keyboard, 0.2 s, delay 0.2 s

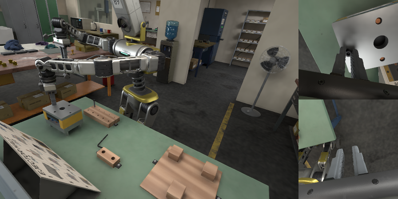R -550 299 1066, 0 100 0, -82 0 57, 17. L -476 454 731, 0 100 0, 51 0 -86, 12. Base. Camera 590, 4 47 88, 100 -9 0

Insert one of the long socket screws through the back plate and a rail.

L> r1 w1 q19 z15
